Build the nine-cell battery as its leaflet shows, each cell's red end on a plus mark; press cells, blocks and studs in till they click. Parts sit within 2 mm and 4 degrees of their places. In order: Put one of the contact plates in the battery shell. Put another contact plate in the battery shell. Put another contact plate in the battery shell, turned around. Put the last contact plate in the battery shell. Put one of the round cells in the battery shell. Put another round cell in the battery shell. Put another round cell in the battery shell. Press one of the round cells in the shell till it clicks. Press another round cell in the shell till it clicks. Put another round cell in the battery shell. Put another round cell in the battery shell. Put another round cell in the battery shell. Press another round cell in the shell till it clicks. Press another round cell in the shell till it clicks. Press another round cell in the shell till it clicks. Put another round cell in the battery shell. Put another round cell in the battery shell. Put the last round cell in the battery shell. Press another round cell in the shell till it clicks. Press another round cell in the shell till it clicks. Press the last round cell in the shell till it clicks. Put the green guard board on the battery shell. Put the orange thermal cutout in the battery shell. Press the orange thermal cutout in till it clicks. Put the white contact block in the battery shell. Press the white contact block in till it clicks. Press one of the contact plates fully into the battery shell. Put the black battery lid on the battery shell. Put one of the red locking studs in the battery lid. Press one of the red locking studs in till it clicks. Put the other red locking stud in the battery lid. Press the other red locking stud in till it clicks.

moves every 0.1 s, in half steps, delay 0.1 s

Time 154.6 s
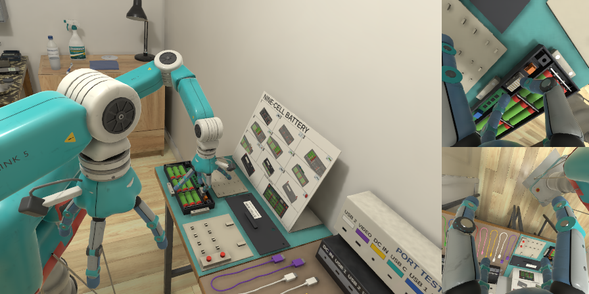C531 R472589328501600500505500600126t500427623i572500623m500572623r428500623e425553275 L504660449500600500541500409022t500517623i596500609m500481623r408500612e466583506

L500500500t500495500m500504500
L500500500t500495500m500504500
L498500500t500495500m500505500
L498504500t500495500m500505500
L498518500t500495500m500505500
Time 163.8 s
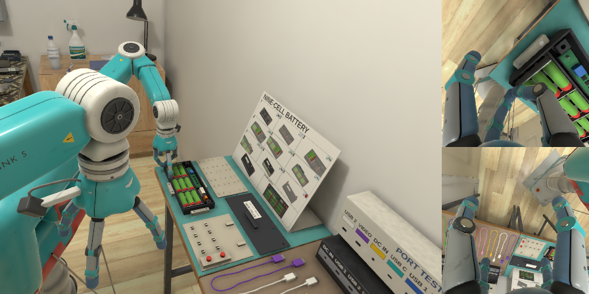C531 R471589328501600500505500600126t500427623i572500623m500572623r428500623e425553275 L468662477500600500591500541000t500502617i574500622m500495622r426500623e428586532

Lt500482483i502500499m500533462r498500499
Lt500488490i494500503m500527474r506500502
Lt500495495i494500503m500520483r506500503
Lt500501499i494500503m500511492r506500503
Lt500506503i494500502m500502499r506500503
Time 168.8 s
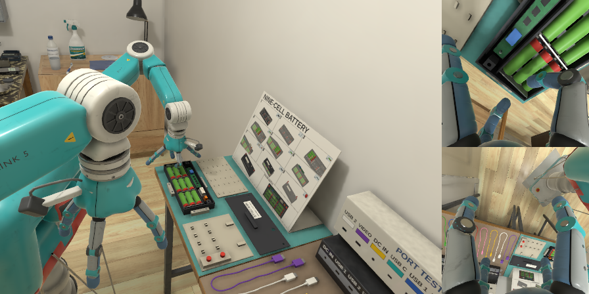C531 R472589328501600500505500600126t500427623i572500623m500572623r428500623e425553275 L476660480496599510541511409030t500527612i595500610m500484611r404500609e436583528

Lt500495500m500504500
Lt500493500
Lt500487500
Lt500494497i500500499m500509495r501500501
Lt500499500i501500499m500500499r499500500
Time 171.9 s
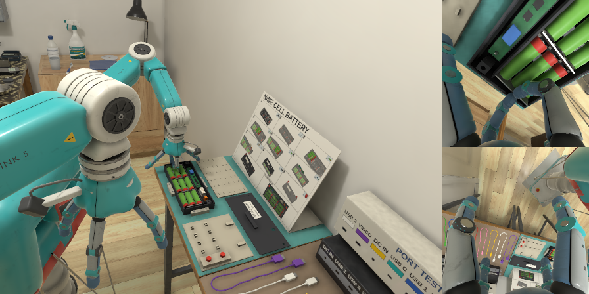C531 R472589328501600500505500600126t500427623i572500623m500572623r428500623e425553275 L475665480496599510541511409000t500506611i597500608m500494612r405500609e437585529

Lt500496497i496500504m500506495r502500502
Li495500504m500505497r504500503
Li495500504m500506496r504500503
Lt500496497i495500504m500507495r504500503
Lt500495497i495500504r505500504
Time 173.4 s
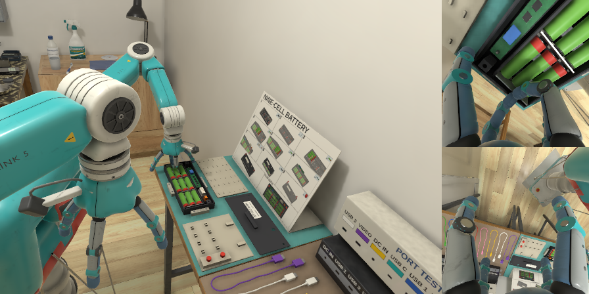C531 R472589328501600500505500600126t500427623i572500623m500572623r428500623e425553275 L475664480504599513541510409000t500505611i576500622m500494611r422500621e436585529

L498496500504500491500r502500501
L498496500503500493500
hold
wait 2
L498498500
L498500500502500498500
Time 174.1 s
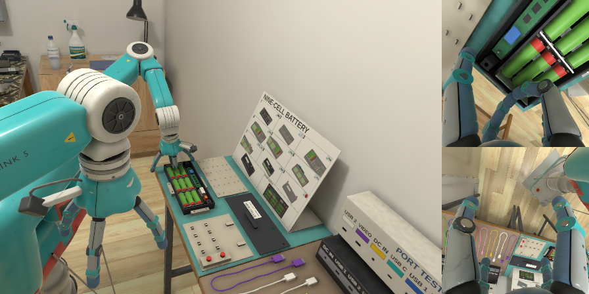C531 R472589328501600500505500600126t500427623i572500623m500572623r428500623e425553275 L475664480508598515542510410000t500505611i576500622m500494611r424500622e435585529

L498502500
L498502500
hold
L498500500
L500500500
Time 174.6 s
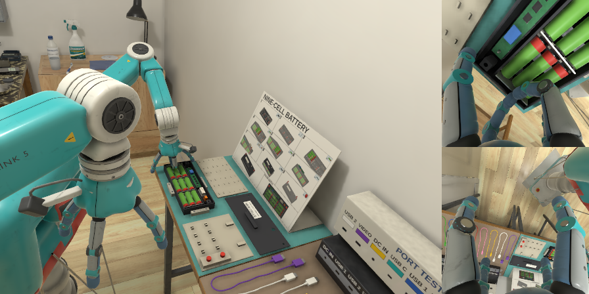C531 R472589328501600500505500600126t500427623i572500623m500572623r428500623e425553275 L475665480509598516542511410000t500505611i576500622m500494611r424500622e436585529

hold
hold
hold
Lt500498498m500504498
Lt500500499m500501500
Lt500502500m500498500
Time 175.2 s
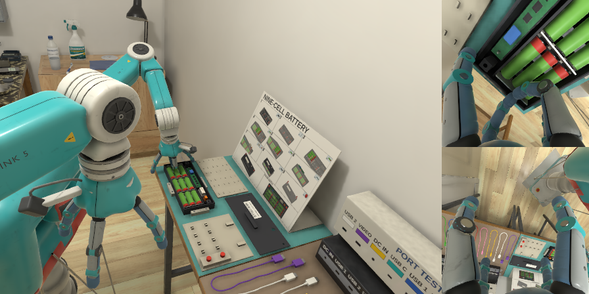C531 R472589328501600500505500600126t500427623i572500623m500572623r428500623e425553275 L475665480509598516542511410000t500505611i576500622m500495611r424500622e436585529

Lt500503500m500497500
Lt500507500i506500497m500492500r494500497
Lt500507500i512500494r488500493
Li512500493r486500491
Li513500491r487500491
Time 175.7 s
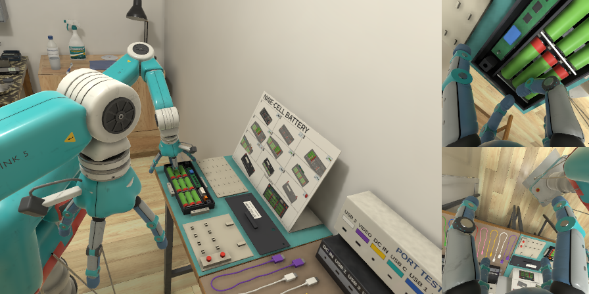C531 R472589328501600500505500600126t500427623i572500623m500572623r428500623e425553275 L475665480509598516542511410012t500513611i587500616m500488611r415500617e436585529

Lr491500493
Li508500494r494500495
Li503500497r496500497
Li503500497
Li503500497
L498496500i503500497
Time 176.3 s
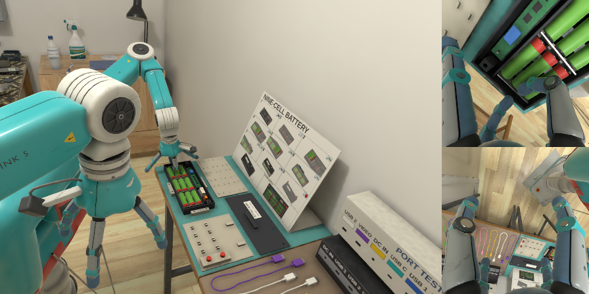C531 R472589328501600500505500600126t500427623i572500623m500572623r428500623e425553275 L475665480509598516542511410013t500513611i593500612m500487611r404500608e436585529

L498490500
L498482500495500503500i503500497
L498478500488500509500
L504476501482500512500
L512474497478502511500
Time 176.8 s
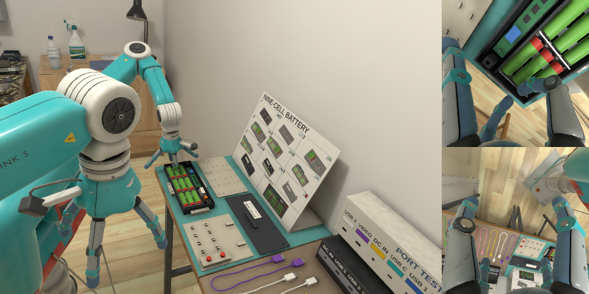C531 R472589328501600500505500600126t500427623i572500623m500572623r428500623e425553275 L475661480504600508541506409013t500513611i592500612m500487611r404500609e432585531

L513478495483500508500
L507488496493500504500
hold
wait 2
Lt500502502m500498502
Lt500515510m500485510
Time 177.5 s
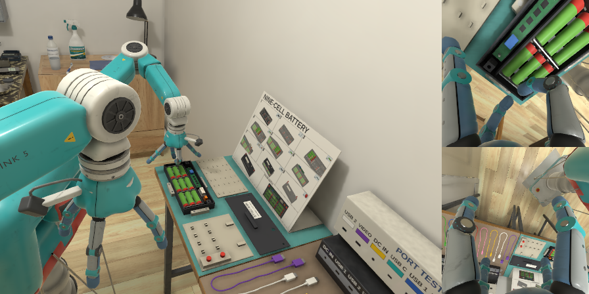C531 R472589328501600500505500600126t500427623i572500623m500572623r428500623e425553275 L477659479500600500541500409014t500513611i592500612m500487611r404500609e431585531

Lt500534515m500464515
Lt500546510i504500496m500453510
Lt500543502m500459502
Lt500527497m500472497
hold
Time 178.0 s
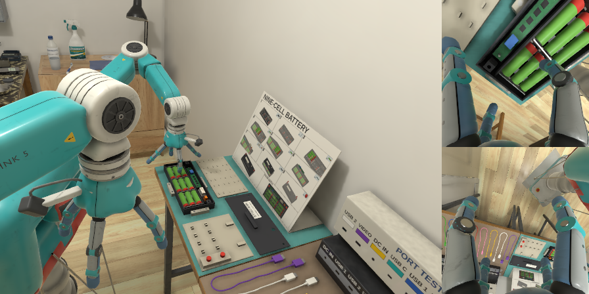C531 R472589328501600500505500600126t500427623i572500623m500572623r428500623e425553275 L477659479500600500541500409116t500566625i592500612m500437626r404500609e431585531

Lm500494498
hold
L507492492t500491500m500508500
L522484481t500487500m500511500
L543482464500490500500t500488499m500511499e555478470
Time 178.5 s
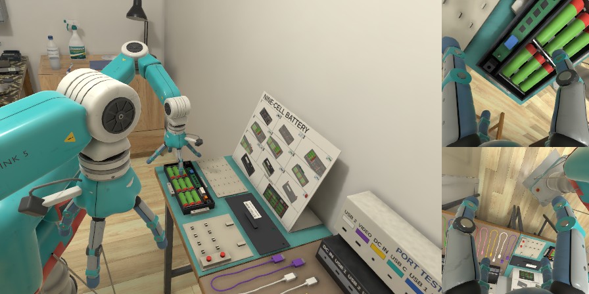C531 R472589328501600500505500600126t500427623i572500623m500572623r428500623e425553275 L477658479500600500541500409126t500570624i592500612m500430624r404500609e431585531

L562490445500472500500t500492499m500509499e580474452
L576496436500456500500t500494500m500510500e591476439
L579498431500444500500t500495500m500512500
L579498431500434500500t500495500m500512500
L579498431500430500500t500494500m500511500
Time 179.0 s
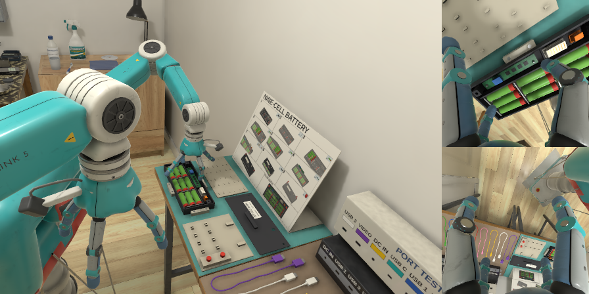C531 R472589328501600500505500600126t500427623i572500623m500572623r428500623e425553275 L497656462500600500571500429091t500554623i592500612m500450623r404500609e456579513

L579498431500426498500t500493500m500512500
L580498433500424498500t500492500m500512500
L580498433500424498500t500492500m500512500e557500414
L579498431500426500500t500492500m500512500
L579498431502432500500t500489500m500513500
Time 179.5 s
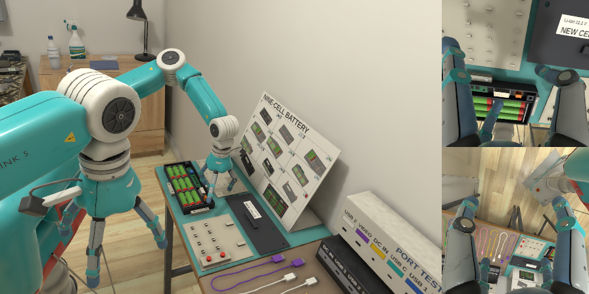C531 R472589328501600500505500600126t500427623i572500623m500572623r428500623e425553275 L519656444500600500600500492063t500543623i592500612m500467623r404500609e473579490

L580500433502436498500t500488500m500513500
L576502436500448498500t500488500m500508500
L569504442500464498500t500488500m500506499
L557508453500478498500t500488500m500504499
L540512467500490498500t500497499m500507498
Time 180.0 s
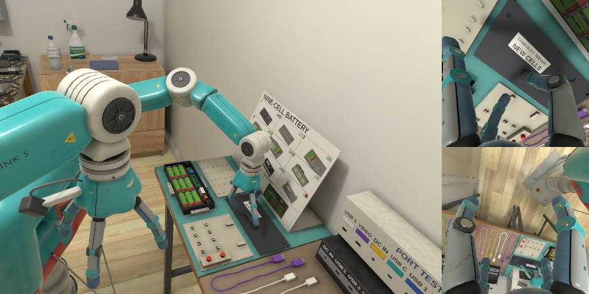C531 R472589328501600500505500600126t500427623i572500623m500572623r428500623e425553275 L539657426499600500592501538031t500525623i592500612m500481623r404500609e483589466

L522508481t500487493i502500498m500523488r502500502
Lt500497499i504500497m500503499r500500499
L500498500t500486494i502500498m500515491r501500501
Lt500505504i504500496m500489506r499500499
Lt500500501i503500497m500500501
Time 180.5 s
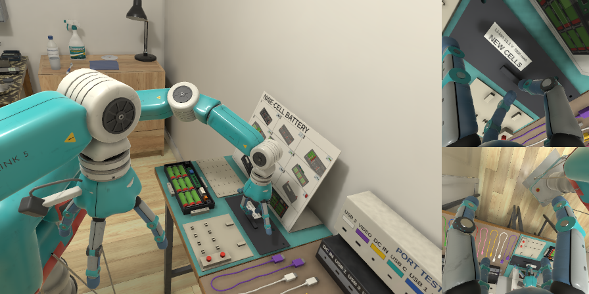C531 R472589328501600500505500600126t500427623i572500623m500572623r428500623e425553275 L544659423500600500591500540001t500511619i592500612m500496617r406500611e484592462

L500504500t500505504i502500498m500488506
L502518500m500492503r498500498
L502526500i502500498
L500524500
L498516500r497500497
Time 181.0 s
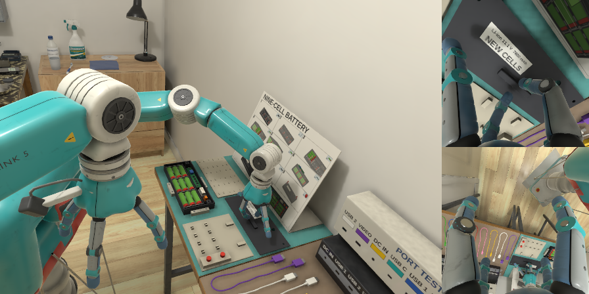C531 R472589328501600500505500600126t500427623i572500623m500572623r428500623e425553275 L544663423500600500591500540018t500516623i591500613m500485623r406500610e485595461

L498510500
L498506500
hold
Lr498500498
Lt500501500
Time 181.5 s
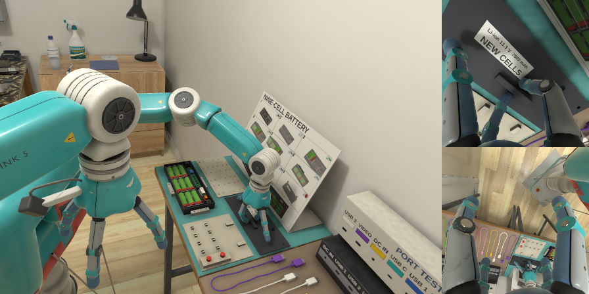C531 R472589328501600500505500600126t500427623i572500623m500572623r428500623e425553275 L544666423500600500591500540019t500516623i590500614m500484623r406500610e485596461

hold
Lt500496500i506500495m500504500
hold
Lt500496500m500505500
Lt500496500m500505500
Lt500496500m500499500
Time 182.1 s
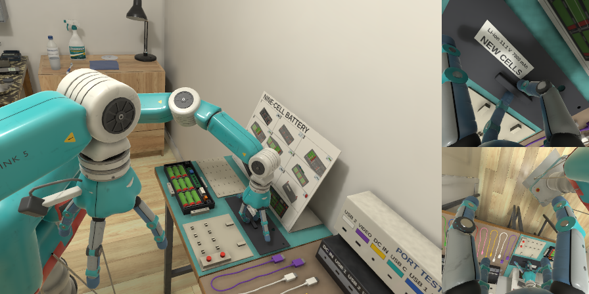C531 R472589328501600500505500600126t500427623i572500623m500572623r428500623e425553275 L544666423500600500591500540011t500512623i596500609m500488623r406500611e485596461

L500500500t500498498m500505497r498500498
Lt500494496i498500502m500511494r501500500
Lt500492494i495500505m500517490r503500503
L498496500i493500505m500515491r505500504
L500494500i494500505m500514492r504500503
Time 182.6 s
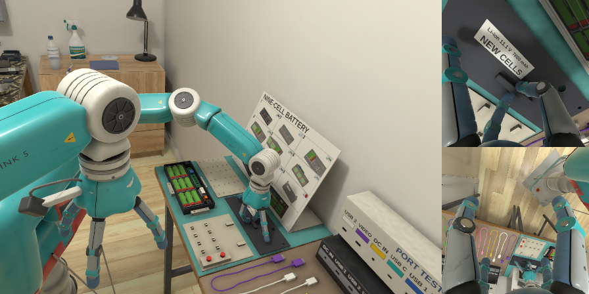C531 R472589328501600500505500600126t500427623i572500623m500572623r428500623e425553275 L544666423500600500591500540007t500510621i591500613m500490622r410500614e485596461

L500488500i495500504r504500503
L498480500i494500504r503500502
L491468506t500491496i496500503m500513493r503500502
L480458513
L461460527t500491495i497500502r502500501
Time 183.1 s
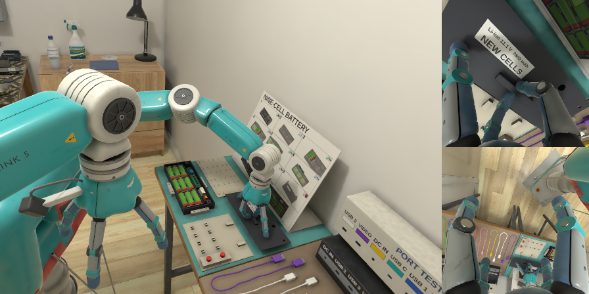C531 R472589328501600500505500600126t500427623i572500623m500572623r428500623e425553275 L543661424500600500591500540007t500511622i585500617m500490622r415500617e484592464

L436474545i499500500r502500501
L418488557r503500501
L415494562i499500500r503500502e461450584
L415496560i496500502r504500502
L414496558i495500503r504500502
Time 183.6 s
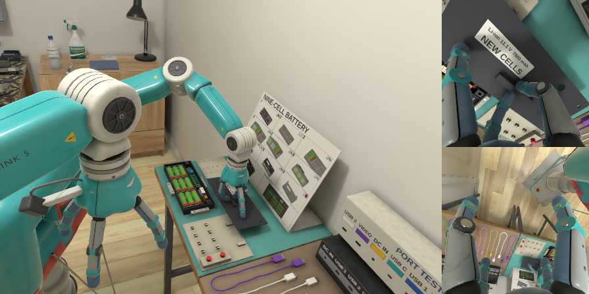C531 R472589328501600500505500600126t500427623i572500623m500572623r428500623e425552275 L523658438501600500591499541007t500510622i582500619m500490622r419500620e475578486

L415496560
L417496559i496500502r502500501
L420498554
L427498549i499500500r502500501
L442500542i499500500
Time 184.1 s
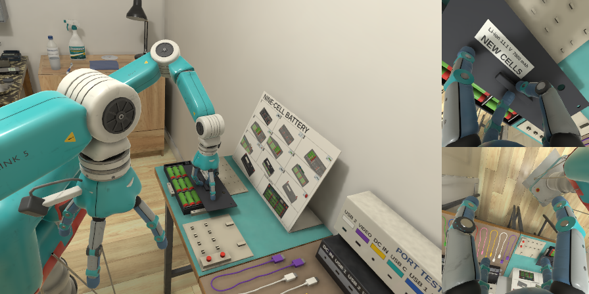C531 R472589328501600500505500600126t500427623i572500623m500572623r428500623e425552275 L501658453501600500591500541007t500510622i577500622m500490622r423500621e461573505

L457504530
L473504518
hold
hold
hold
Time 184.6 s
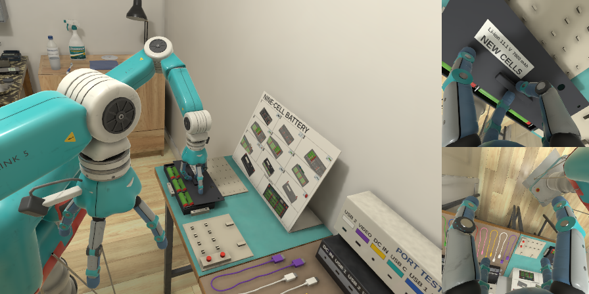C531 R472589328501600500505500600126t500427623i572500623m500572623r428500623e425552275 L495659458500600500591500541007t500510622i576500621m500490622r424500622e456574510

L484496493e497490495
L468496486
L466498487
L474500491
L481504496
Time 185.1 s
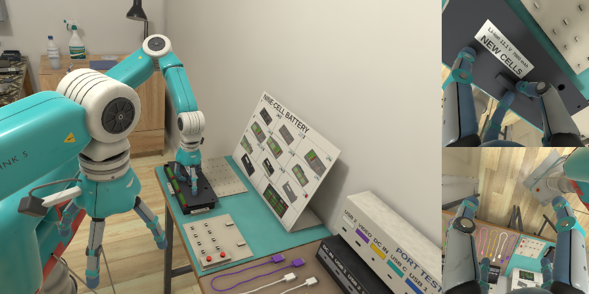C531 R472589328501600500505500600126t500427623i572500623m500572623r428500623e425553275 L489659455500600500591500541007t500510622i576500621m500490622r424500622e455572510

L489506498
L492504500
L492502502
L493500504
L493498504
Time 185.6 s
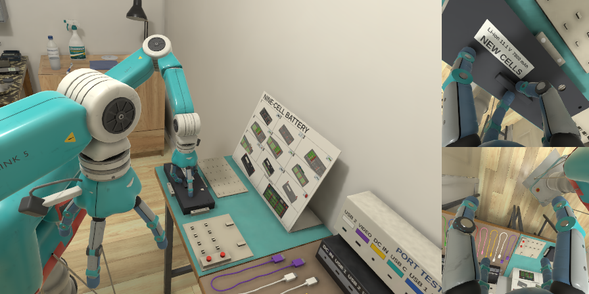C531 R472589328501600500505500600126t500427623i572500623m500572623r428500623e425553275 L487661455500600500591500541007t500510622i576500621m500490622r424500622e455572510

hold
hold
L498498500
L502498500
hold
hold
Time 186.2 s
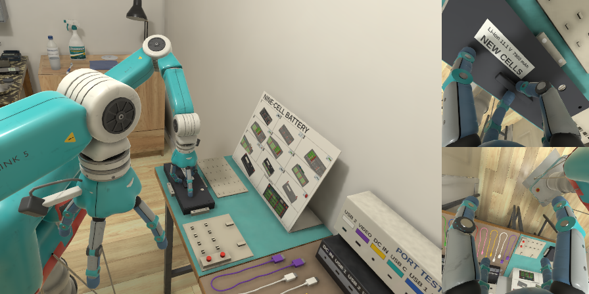C531 R472589328501600500505500600126t500427623i572500623m500572623r428500623e425553275 L487661455500600500591500541007t500510622i576500621m500490622r424500622e455573510

hold
Lt500495498m500506497
Lt500499500m500501500
Lt500501500m500499500
Lt500503499m500498499
Lm500498499
Lt500502500
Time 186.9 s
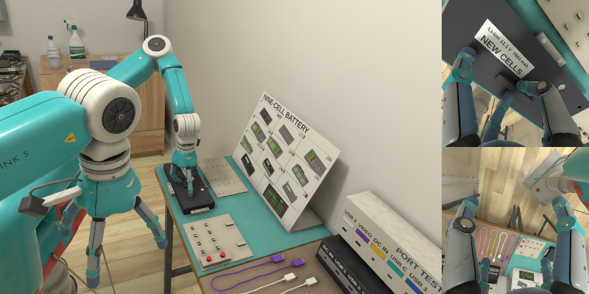C531 R472589328501600500505500600126t500427623i572500623m500572623r428500623e425553275 L487661455500600500591500541012t500513622i576500621m500488622r424500622e455573510

Li503500499m500498500r497500499
Lt500502501i510500494m500498501r489500494
Li512500493m500497501r486500491
L498494498t500502501i511500493r488500492
L498488498i509500494r492500494
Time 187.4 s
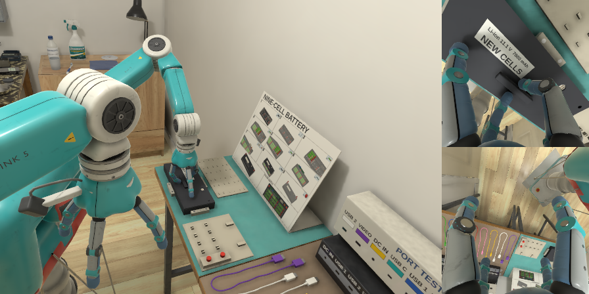C531 R472589328501600500505500600126t500427623i572500623m500572623r428500623e425553275 L487661455500600500591500541018t500516623i587500615m500484623r411500614e455572510

L498480500i508500494r494500495
L500474500i506500495r496500496
L500470500r497500497
L500474500r497500497
Li501500499
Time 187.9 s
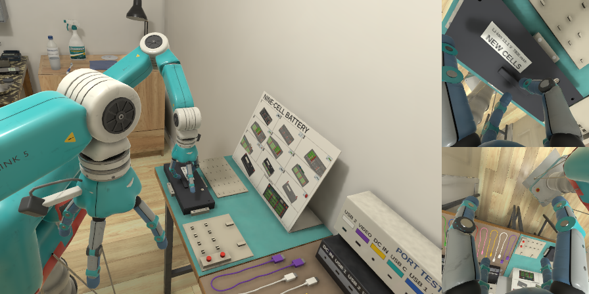C531 R472589328501600500505500600126t500427623i572500623m500572623r428500623e425553275 L487655455500600500591500541019t500516623i595500609m500484623r408500612e453571511

L498496500r494500495
hold
Lr497500497
Lt500503501m500497501r499500499
Lt500516505m500483505
